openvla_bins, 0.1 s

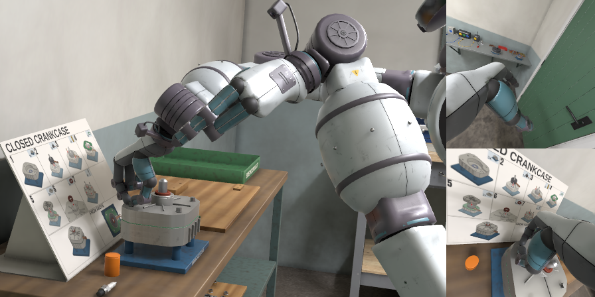R -197 121 1541, -7 98 16, -70 -16 69, 0, tips 24 46 133, 27 70 136, 9 54 81. L -43 -28 1007, -82 52 23, 14 -20 97, 68, tips 21 2 153, 21 -118 155, 9 -54 93. Base. Camera 1380, 7 -98 -17

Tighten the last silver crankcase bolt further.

129 128 129 128 141 129 0 128 128 128 128 128 128 128 129 127 128 128 128 128 128 128 145 128 128 128 128 128 128 128 128 128 128 128 128
